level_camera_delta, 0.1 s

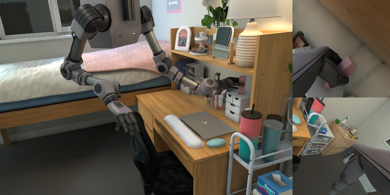R -118 473 888, 4 98 -21, 79 -16 -60, 96, tips 15 -12 123, 26 105 124, 5 106 125, -16 106 122, -40 102 103. L 583 435 1351, 90 12 -41, -42 5 -91, 32, tips 16 -19 125, 22 -67 126, 5 -67 125, -12 -66 122, -32 -65 109. Base. Camera 1434, -2 34 94, 100 6 0

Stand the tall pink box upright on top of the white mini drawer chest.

L493499504500500500517t500508499i501488499m500488500r499489500l497488500 B500500500
